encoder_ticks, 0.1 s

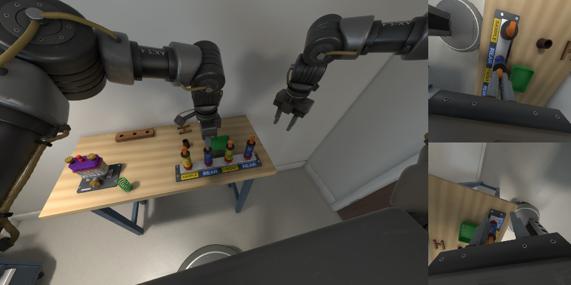R joints 126 48 -126 109 -76 20 25, 489 -381 197, 0 0 -100, -86 -50 0, 45. L joints 113 -14 -110 79 -69 27 92, 491 -81 169, 0 0 -100, 100 -3 0, 7. Torso joints 740. Base. Camera 127 -18 584, 64 -16 -75, -23 -97 0
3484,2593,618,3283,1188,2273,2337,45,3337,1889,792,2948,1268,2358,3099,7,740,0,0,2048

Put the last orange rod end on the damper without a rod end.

3484,2593,618,3283,1188,2273,2337,45,3323,1891,809,2940,1246,2344,3189,0,740,0,0,2048
